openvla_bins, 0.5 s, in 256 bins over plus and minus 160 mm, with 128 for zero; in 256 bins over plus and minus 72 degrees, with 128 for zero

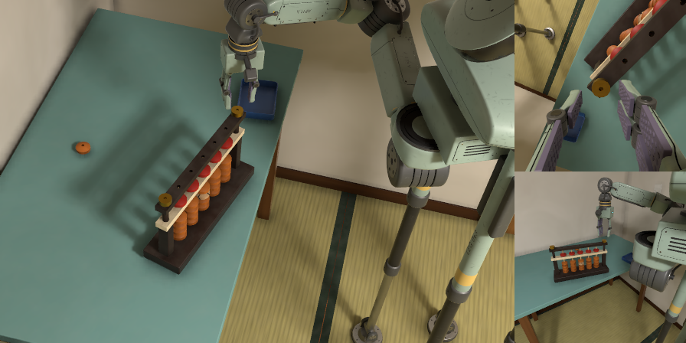R -41 -170 1859, -7 65 75, -97 14 -21, 44. Base. Camera 2300, 7 -65 -75

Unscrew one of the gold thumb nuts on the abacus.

125 146 149 128 128 128 93 128 128 128
